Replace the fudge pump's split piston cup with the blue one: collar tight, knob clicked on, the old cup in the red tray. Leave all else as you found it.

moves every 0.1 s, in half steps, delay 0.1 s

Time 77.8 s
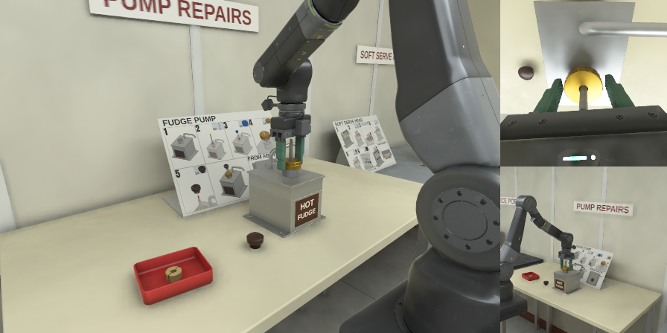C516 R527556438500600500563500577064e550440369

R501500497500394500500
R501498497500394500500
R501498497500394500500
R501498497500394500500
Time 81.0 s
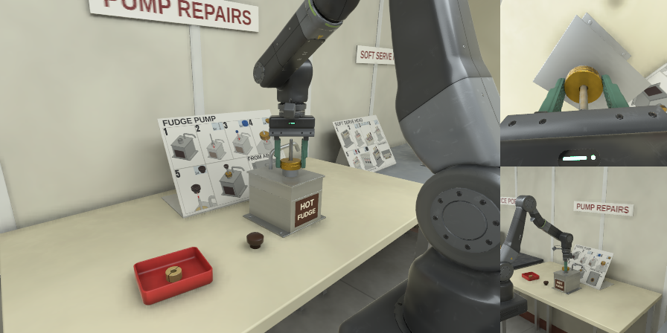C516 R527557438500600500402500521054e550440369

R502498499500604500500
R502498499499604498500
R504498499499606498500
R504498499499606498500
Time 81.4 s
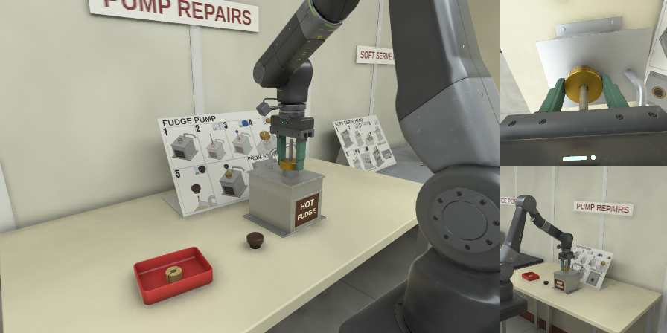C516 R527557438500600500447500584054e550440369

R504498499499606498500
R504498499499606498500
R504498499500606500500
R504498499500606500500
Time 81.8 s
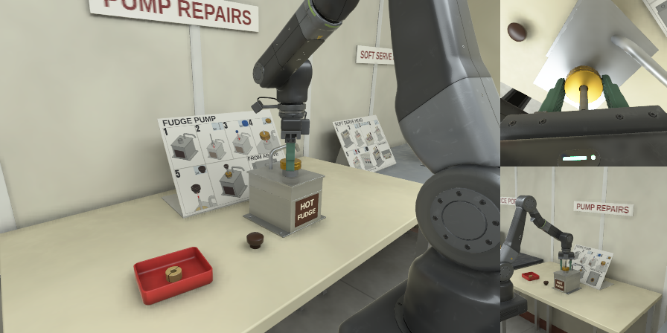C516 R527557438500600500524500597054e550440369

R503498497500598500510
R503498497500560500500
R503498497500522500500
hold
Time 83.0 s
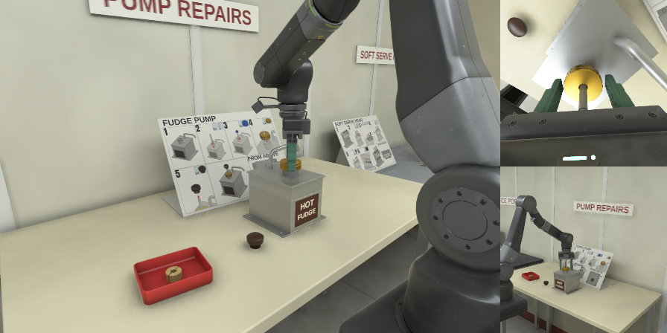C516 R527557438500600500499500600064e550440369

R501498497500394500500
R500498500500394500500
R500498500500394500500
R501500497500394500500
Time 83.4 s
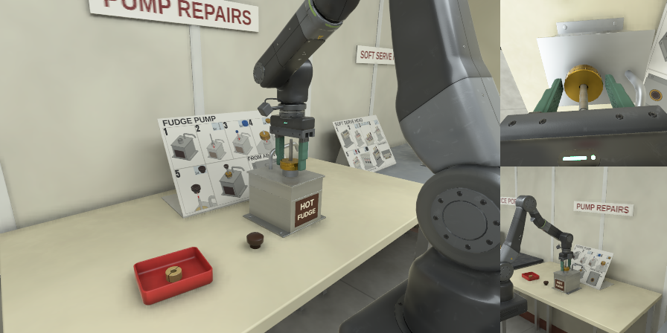C516 R527557438500600500427500568064e550440369

R501498497500396500500
R499498498500396500500
R499498498500394500500
R501500497500394500500
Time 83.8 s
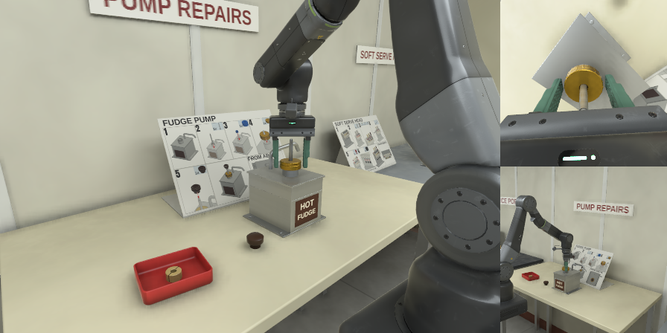C516 R527557438500600500400500495064e550440369

R501498497500394500500
R502498499500394500500
R500498500500394500500
R499500498500402500500
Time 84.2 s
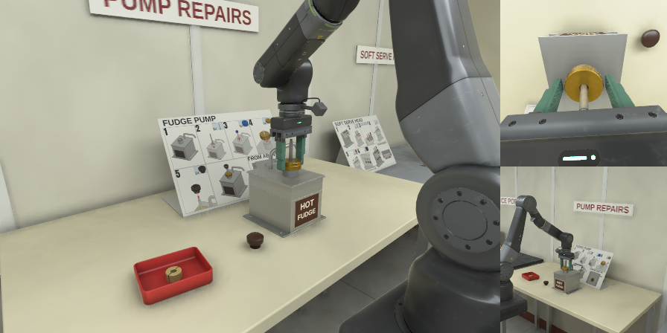C516 R527557438500600500434500425064e550440369

R499500498500440500500
R501498497502478499500
hold
R501498497500502500460
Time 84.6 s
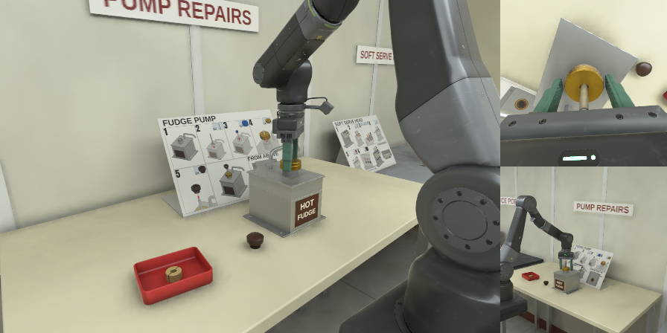C516 R527557438500600500467500406064e550440369

R502500499500502500460
R502500499500500500460
hold
R499498498
hold
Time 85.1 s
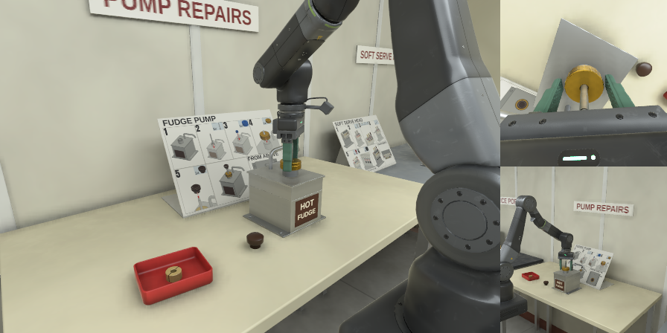C516 R527557438500600500466500406064e550440370

R501498497500500500460
R502498499500500500490
R502498499500508500490
R502498499500542500490
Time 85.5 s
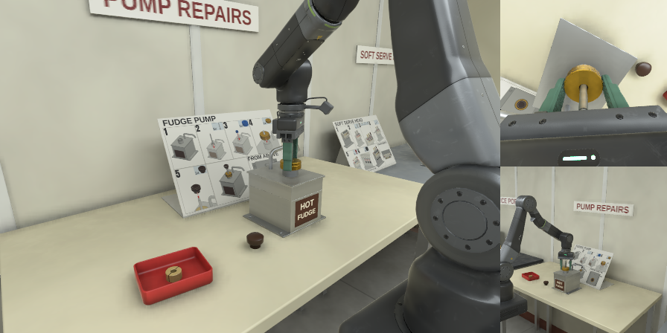C516 R527557438500600500465500406054e549440370

R502498499500578500500
R502498499500596500500
R502498499500600500500
R501498497500600500500
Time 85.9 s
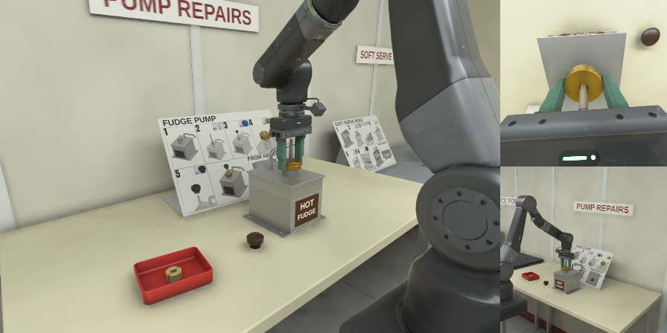C516 R527557438500600500419500441054e549440370

R501498497502598499500
R501498497502598499500
R501498497500600500500
R501498497500600500500
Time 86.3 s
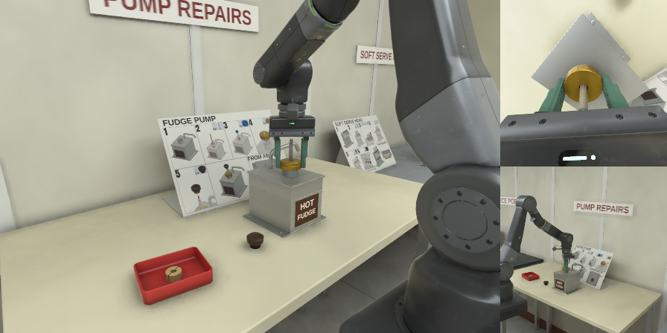C516 R527557438500600500401500512054e550440369

R499498498500598500500
R499498498500598500500
R499498498500600500500
R499498498500600500500
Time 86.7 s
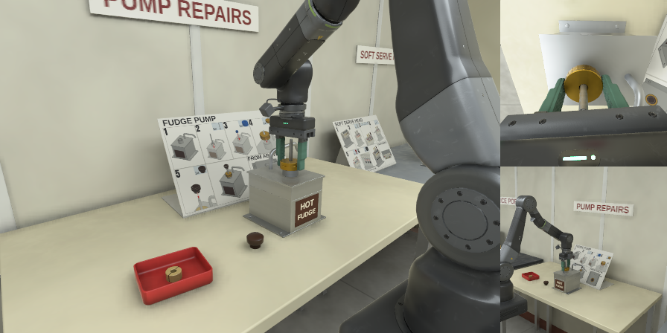C516 R527557438500600500436500576054e550440370

R499498498500598500500
R499498498500598500500
R499498498500598500500
R500498500500592500500
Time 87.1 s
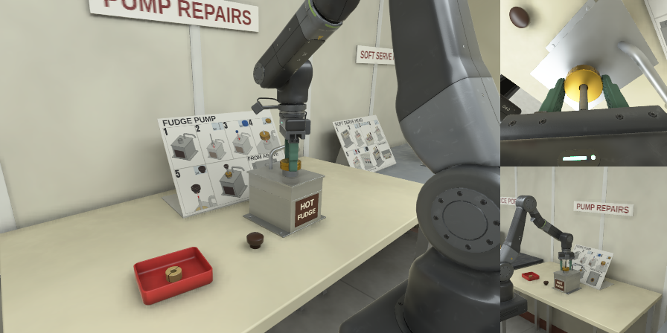C516 R527557438500600500505500600054e550440370

R500498500500584500500
R500498500500582500500
R500498500500576500500
R500498500500548500500
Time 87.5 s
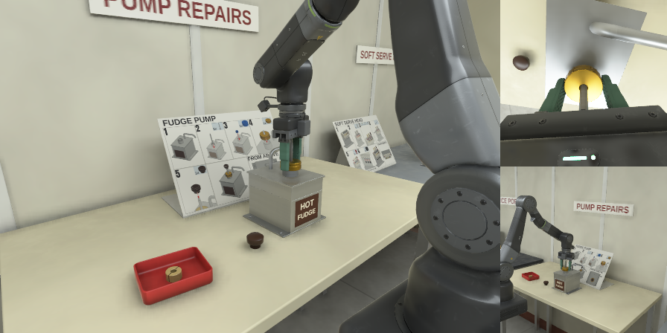C516 R527557438500600500562500579053e549440370

hold
hold
R501500497
R501500497500502500510
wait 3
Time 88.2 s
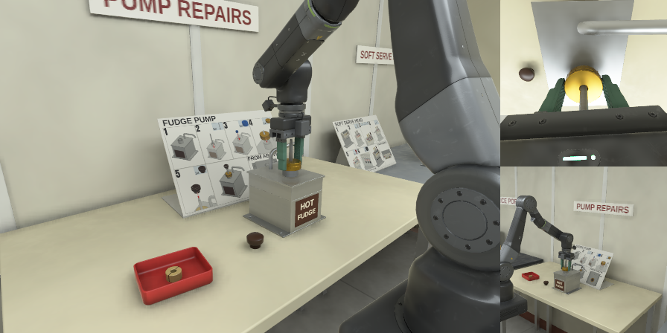C516 R527557438500600500572500569054e549440370

hold
hold
R501494497
R501478497
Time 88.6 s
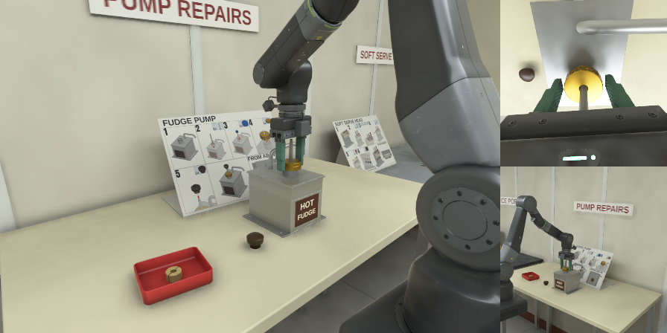C516 R527557438500600499573500569064e549440370

R499456498
R499434498
R501418497500500500494
R501406496500492500500
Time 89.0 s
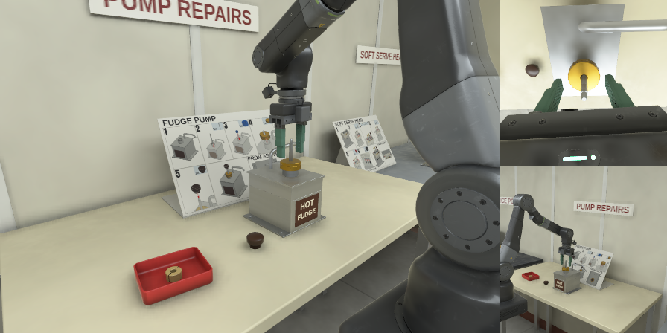C516 R526546438500600500573500569064e552438365

R497410491500480500500
R482444473500458500500
R465486451500440500500
R457528439500440500500
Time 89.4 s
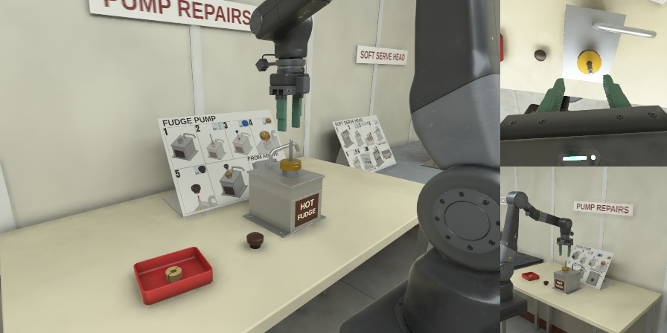C516 R524531434500600500555500584058e556435357

R455558435500446500500
R453572436500448500500
R453574436498448501500
R456576437498450501500
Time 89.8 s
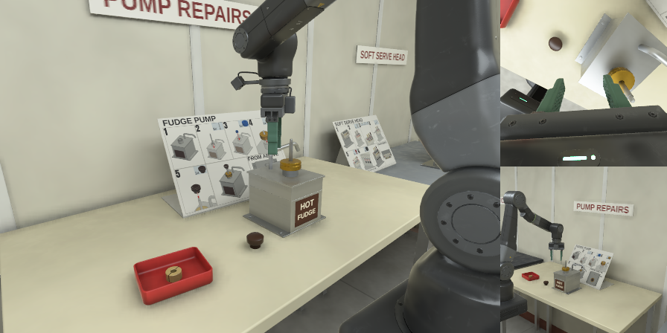C516 R514544420501600500516500599058e554435353

R459580440501450502500
R465586449501450502500
R472590457500452500500
R480596469498454501500
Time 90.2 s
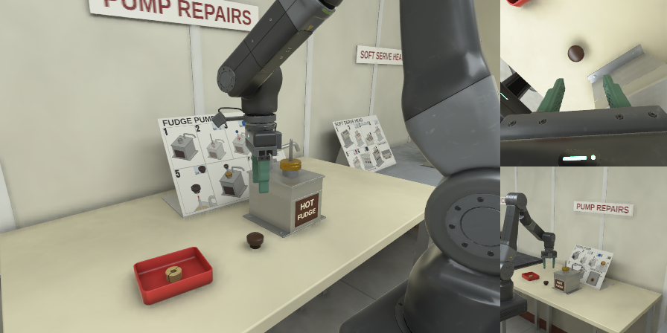C516 R505562408501600500477500597058e545437355

R486598479499458503500
R494580489501470502500
R501554496500482500500
R502524499500490500500
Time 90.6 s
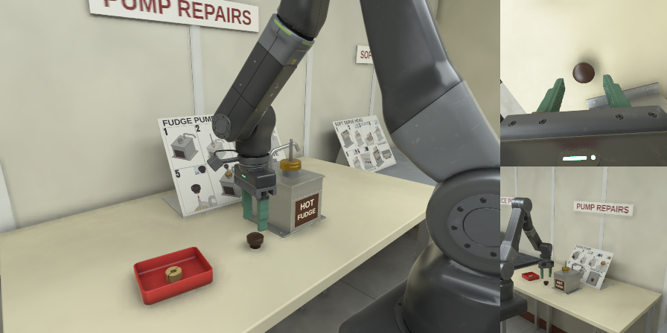C516 R503581404501600500452500588058e531444363

R502506499
hold
hold
hold
hold
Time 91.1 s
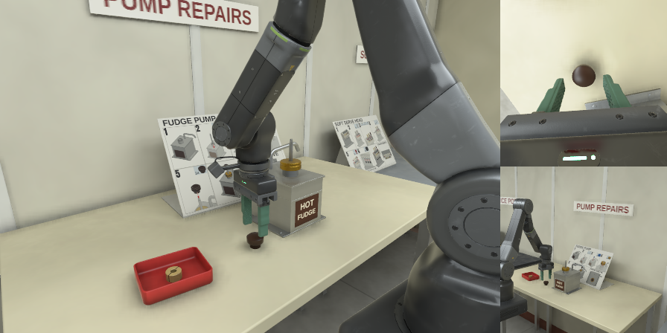C516 R503583404501600500449500586058e529445364

hold
R503498501
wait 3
R501512497
R501526497
